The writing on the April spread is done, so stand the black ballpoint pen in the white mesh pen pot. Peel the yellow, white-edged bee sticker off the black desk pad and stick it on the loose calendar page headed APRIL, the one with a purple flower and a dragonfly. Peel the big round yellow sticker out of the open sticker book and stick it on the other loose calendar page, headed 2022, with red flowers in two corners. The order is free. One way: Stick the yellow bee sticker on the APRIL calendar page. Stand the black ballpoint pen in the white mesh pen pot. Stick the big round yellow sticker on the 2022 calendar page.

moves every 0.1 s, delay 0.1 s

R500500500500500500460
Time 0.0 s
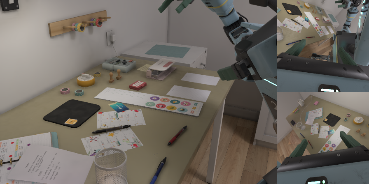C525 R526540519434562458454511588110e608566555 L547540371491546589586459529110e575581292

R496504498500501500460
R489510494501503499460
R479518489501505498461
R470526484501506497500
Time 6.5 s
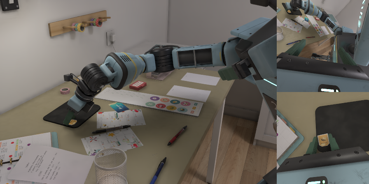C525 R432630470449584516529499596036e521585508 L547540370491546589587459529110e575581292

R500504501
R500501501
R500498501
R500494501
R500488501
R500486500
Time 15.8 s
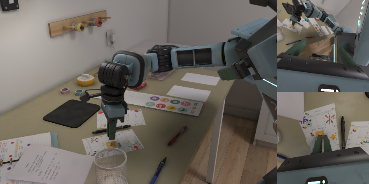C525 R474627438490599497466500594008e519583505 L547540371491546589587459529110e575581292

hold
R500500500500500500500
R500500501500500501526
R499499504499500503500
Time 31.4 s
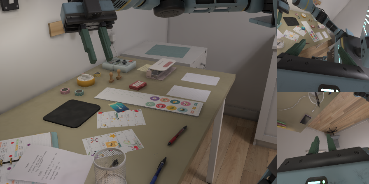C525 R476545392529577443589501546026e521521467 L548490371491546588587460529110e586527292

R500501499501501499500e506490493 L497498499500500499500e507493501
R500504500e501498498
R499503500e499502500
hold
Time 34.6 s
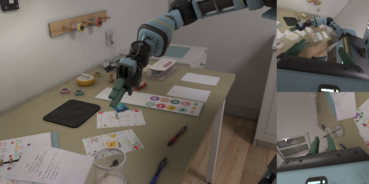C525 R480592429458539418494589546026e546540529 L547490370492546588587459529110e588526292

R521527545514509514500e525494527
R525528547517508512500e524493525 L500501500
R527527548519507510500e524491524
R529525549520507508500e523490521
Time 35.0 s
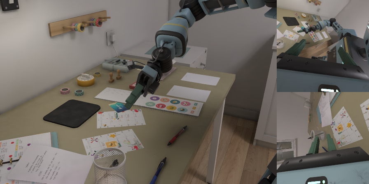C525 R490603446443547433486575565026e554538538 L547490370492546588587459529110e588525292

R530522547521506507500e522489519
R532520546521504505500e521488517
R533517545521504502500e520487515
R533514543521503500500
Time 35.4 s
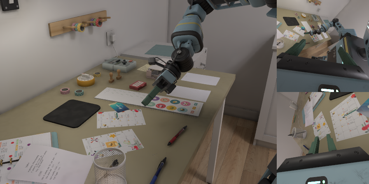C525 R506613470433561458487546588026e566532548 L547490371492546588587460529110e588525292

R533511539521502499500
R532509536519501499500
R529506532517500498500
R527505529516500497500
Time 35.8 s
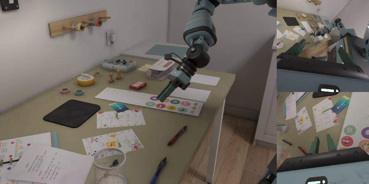C525 R520616485434572479490519598026e573526552 L547490370491546588587459529110e588525292

R524503524514500497500
R520501519511500497500
R516501515508500497500
R511501511506500498500
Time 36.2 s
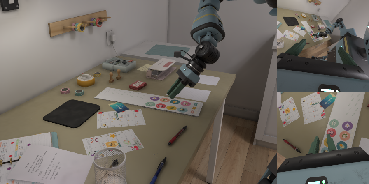C525 R529617494438578491490503599026e577523554 L547490370491546588587460529110e588525292

R507500507504500499500
R503500503
hold
hold
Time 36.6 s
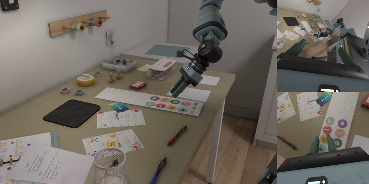C525 R531617496439579494490499599026e578522554 L547490370491546588587460529110e588525292

R499509500500500500524
R497518500
R497521500
R497518499
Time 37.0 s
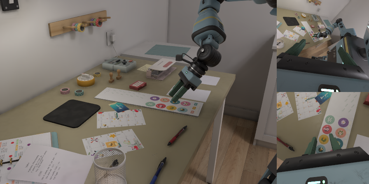C525 R530623496439579494490499599050e575526553 L547490371491546588587460529110e588525292

R499511500
R500503500
R500500500
hold
hold
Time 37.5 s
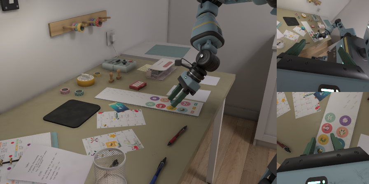C525 R530626496439579494490499599050e574528552 L547490370491546588587460529110e588525292

R499502499
R498504499
R498505499
R498505499
R499505499
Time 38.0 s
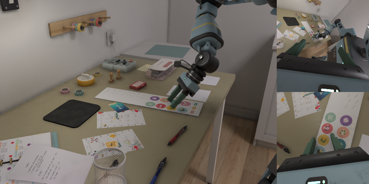C525 R529628496439579494490499599050e573529551 L547490370491546588587460529110e588525292

R500506500
R500506500
R500505500
R500505500
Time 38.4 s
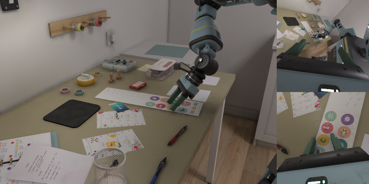C525 R529630496438579494490499599050e572531551 L547490370491546588587460529110e588525292

R500500500
hold
hold
hold
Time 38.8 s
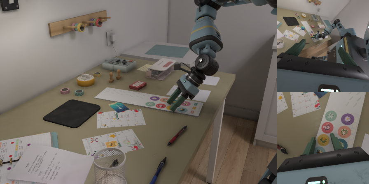C525 R529630496439579494490499599050e572531551 L547490371491546588587459529110e588525292

hold
hold
R500505500
R500509500
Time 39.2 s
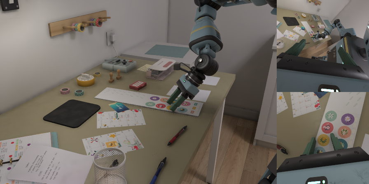C525 R529630496438579494490499599050e572531551 L547490370491546588587460529110e588525292

R500510500
hold
hold
hold
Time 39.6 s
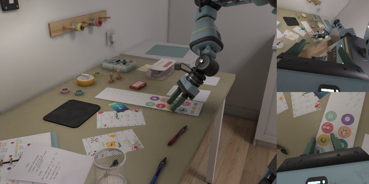C525 R529630496437578495490499599050e572532550 L547490370491546589587460529110e588525292

R500510500500499498494
hold
R500510501499500498494
hold
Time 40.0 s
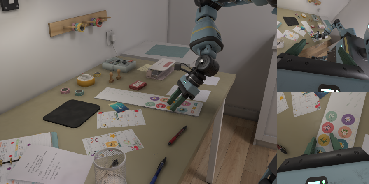C525 R529630495437578494489499599043e572532550 L547490370491546589587460529110e588525292

R500510501500500498495
hold
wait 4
R500510501501500492500
R500511501501500486500
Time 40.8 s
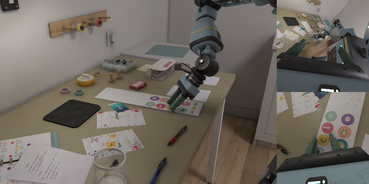C525 R529630496437578494490499599042e572532550 L547490370491546589587460529110e588525292

R500511501502500483500
R500511501502500484500
R500511501502500484500
R500511501502500484506
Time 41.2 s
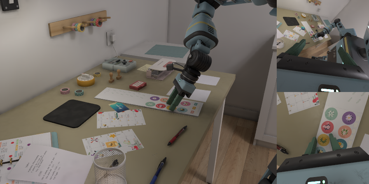C525 R529631496457590497490499599042e570529550 L547490370491546589587460529110e588525292

R500511501502500485505
R500510501502500485500
R500510501502500485500
R500510500501500487500
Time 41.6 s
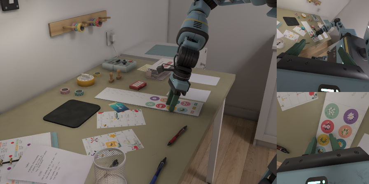C525 R529631496475597499489499599042e568529549 L547490370491546588587460529110e588525292

R500509500499500492500
R500508500496500497500
R500508500495500499500
R500507500494500499490
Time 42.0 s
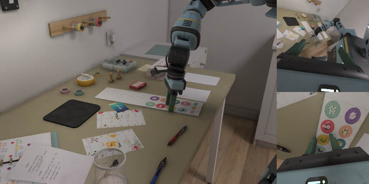C525 R529631496488599498489500599042e566529548 L547490370491546588587460529110e588525292

R500507500495500499500
hold
R500508500497500500500
R500508500496500500500
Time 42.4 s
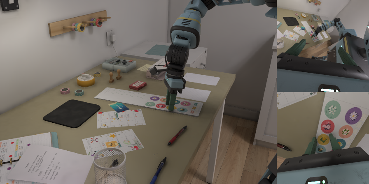C525 R529631496489599494489505599042e567528549 L547490370491546588587460529110e588525292

R500508500496500499500
R500508500496501500500
R500508500496501506500
R500508500497502511500
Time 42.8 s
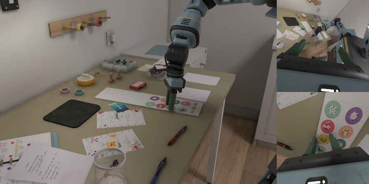C525 R529631496489599491489508599041e568528549 L547490370491546588587460529110e588525292

R500508501497502513500
R500508501497502513500
R501508501497502513500
R502508500497501513500
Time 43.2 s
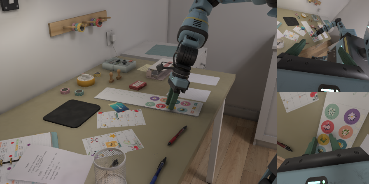C525 R528631496469595489490508599032e572526551 L547490370491546589587460529110e588525292

R502508500497501512500
R502508500497501507500
hold
hold
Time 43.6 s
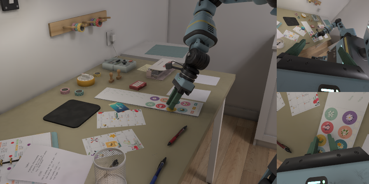C525 R528630496451587488489508599032e574527552 L547490370491546589587460529110e588525292

R499501500500500500500
hold
R499501500
hold
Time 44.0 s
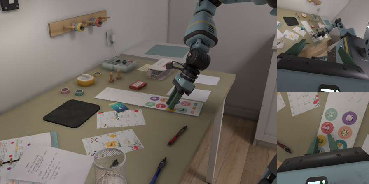C525 R528630496451586488489507599032e573527552 L547490371491546588587460529110e588525292

hold
R500498501500500501518
R500496500501501502500
R501495498504502504500
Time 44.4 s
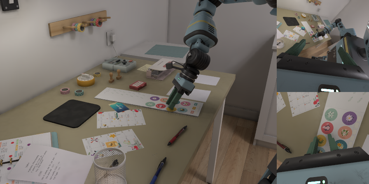C525 R528629496450586488489507599047e574527552 L547490371491546588587460529110e588525292

R501495495505502506500
R502498493505502506500
R502502494505502505500
R501502496503502504500
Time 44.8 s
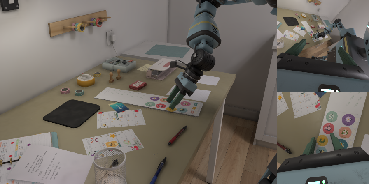C525 R528628494444583495492500600050e572530551 L547490370491546588587460529110e588525292

hold
hold
hold
R500502500500502499497
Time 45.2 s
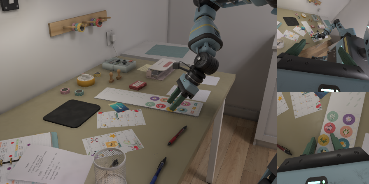C525 R529628493441581498493497600050e571532550 L547490371491546588587460529110e588525292

R500503498501505499500
R500503498501506500500
R500504499
R500505500
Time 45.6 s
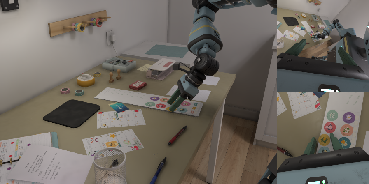C525 R529629493442581503500497600047e569535549 L547490370491546588587460529110e588525292

R500506500
R500506500
R500500500
hold
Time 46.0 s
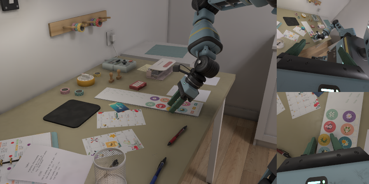C525 R529630493441581503500496600047e569536548 L547490370491546588587460529110e588525292

hold
hold
hold
hold
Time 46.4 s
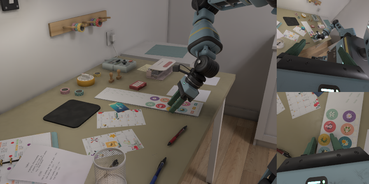C525 R529630492442581503500496600047e569536548 L547490370491546588587460529110e588525292

R500502500
R500504500
L500500500
hold
R500504500499500499500
hold
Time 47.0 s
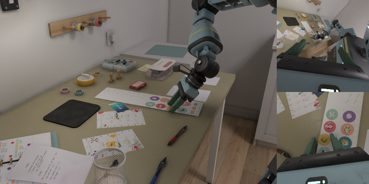C525 R529630492441581503500496600047e569536548 L547490370491546588587460529110e588525292

hold
R500504500499500499494
hold
R500504499499500499495
hold
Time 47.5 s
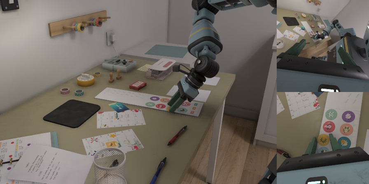C525 R529630493441581503500496600042e569536548 L547490370491546588587460529110e588525292

hold
hold
R500504499496500500500
R500503499494500500500
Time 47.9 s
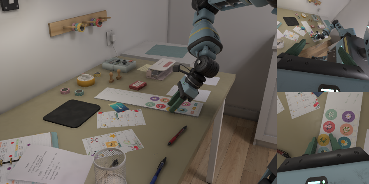C525 R529630493441581502500497600042e569535548 L547490370491546588587460529110e588525292

R500503500493500499500
R500503499493500499500
R500502499
R500501499
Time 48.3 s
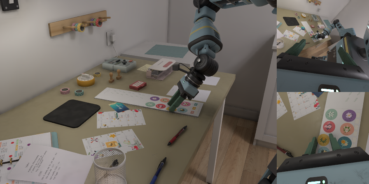C525 R529630493441581497500504600041e571533550 L547490370491546588587460529110e588525292

R500500499
R500498499499500499500
R500496500
R500496500
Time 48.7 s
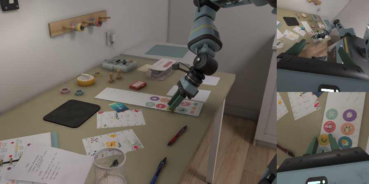C525 R529629493442581495500506600038e571532550 L547490370491546588587460529110e588525292

hold
hold
R500500500500500500510 L500500500
R500499500502505499500
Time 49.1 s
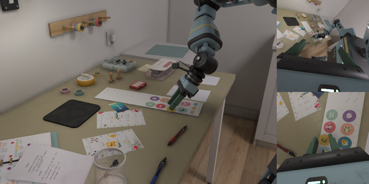C525 R529629493442581495500506600038e572532550 L547490370491546588587460529110e588525292

R500498501504512498500
R500499500505515498500
R500500501505515498500
R500500501505515498500
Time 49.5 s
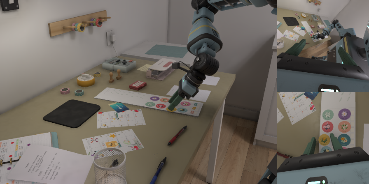C525 R529628493445583512520499598048e568537547 L547490370491546588587460529110e588525292

R501501501505515498500
R501503500503510498500
R500505500501504499500
R500506501
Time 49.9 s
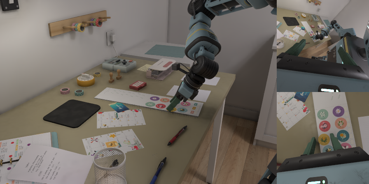C525 R529629493449583524534494594048e564541544 L547490370491546588587460529110e588525292

R501506500
R500506499
R500506500
R500500500
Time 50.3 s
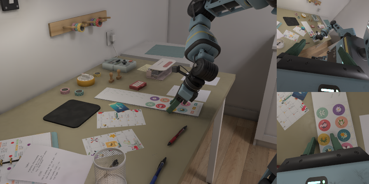C525 R529631493449583524534493594048e564543543 L547489370491546588587460529110e588525292

hold
hold
hold
hold
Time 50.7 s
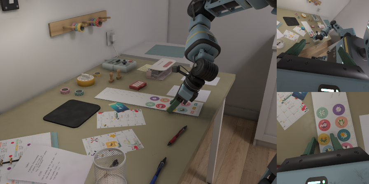C525 R529631493450583524534494594048e564542543 L547490371491546588587460529110e588525292

hold
R499504500
R500507500
R500508500500500500500
hold
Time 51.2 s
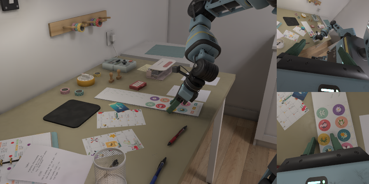C525 R529631493449582525534493594048e564543543 L547489370491546589587460529110e588525292

hold
hold
R500507500498500499494
hold
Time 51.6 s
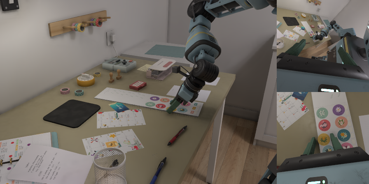C525 R529631493449582526534492594047e564543543 L547490370491546589587460529110e588525292

R499507498497499500494
hold
hold
hold
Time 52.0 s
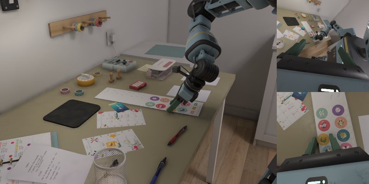C525 R529631493449582526534492594042e564543543 L547490370491546589587460529110e588525292

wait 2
R499507499493500501500
R499506499489500502505
R499506499488500503500
R499506499489500502500
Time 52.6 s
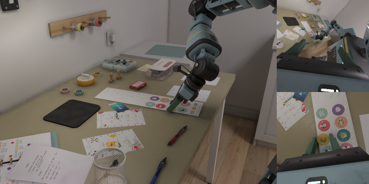C525 R529630494447582521535499594041e566541545 L547489370491546589587460529110e588525292

R499506499490500502505
R499506499490499502505
R501506501490500502500
R501506501490500502500
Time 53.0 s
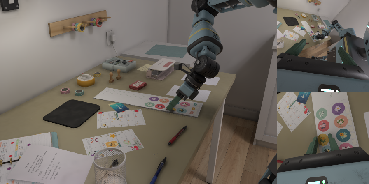C525 R528630493443581510534512593035e569538548 L547490370491546589587460529110e588525292

hold
hold
R499501500500500500500
R499501500500500500497
